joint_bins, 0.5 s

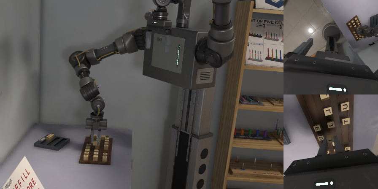R joints 60 41 -109 111 -58 -34 -80, 338 -272 821, 0 0 -100, -80 60 0, 21. L joints 153 20 -100 130 -54 52 -148, 299 105 1378, 0 0 -100, 0 -100 0, 110. Torso joints 887. Camera 1383 1297 1562, -63 -74 -24, -77 63 8

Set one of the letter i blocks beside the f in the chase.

141 155 137 91 138 157 87 0 128 129 128 128 128 128 128 255 128
